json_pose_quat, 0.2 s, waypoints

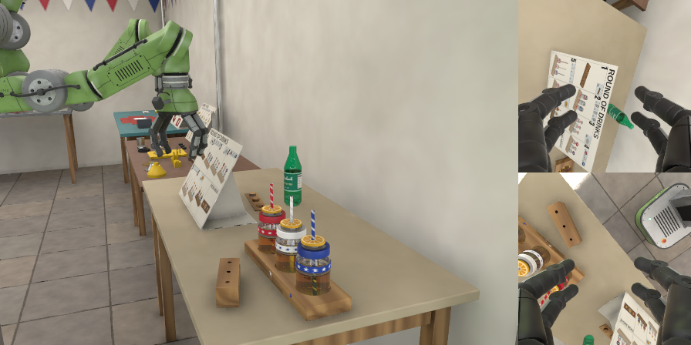R 491 -335 324, 0 1 -100, -78 63 0, 70, tips 18 -43 146, 18 43 146, -18 43 147, -18 -43 147. L 599 310 417, 51 13 -85, 82 21 53, 70, tips 18 43 146, 18 -43 147, -18 -43 147, -18 43 147. Base. Camera 325 -1398 543, 32 91 -25, 94 -33 -1
{"right": {"position": [0.491, -0.335, 0.324], "rotation": [0.001, -0.430, 0.903, 0.002], "gripper": 0.070, "thumb": [0.018, -0.043, 0.146], "index": [0.018, 0.043, 0.146], "middle": [-0.018, 0.043, 0.147], "ring": [-0.018, -0.043, 0.147]}, "left": {"position": [0.599, 0.310, 0.417], "rotation": [0.167, 0.592, 0.758, 0.217], "gripper": 0.070, "thumb": [0.018, 0.043, 0.146], "index": [0.018, -0.043, 0.147], "middle": [-0.018, -0.043, 0.147], "ring": [-0.018, 0.043, 0.147]}, "base": [0.000, 0.000, 0.000]}

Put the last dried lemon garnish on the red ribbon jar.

{"right": {"position": [0.495, -0.335, 0.322], "rotation": [-0.001, -0.430, 0.903, 0.004], "gripper": 0.071, "ring": [-0.018, -0.044, 0.147]}, "left": {"position": [0.604, 0.310, 0.414], "rotation": [0.165, 0.592, 0.759, 0.215], "thumb": [0.018, 0.044, 0.146], "index": [0.018, -0.043, 0.146]}, "base": [0.001, 0.000, 0.000]}
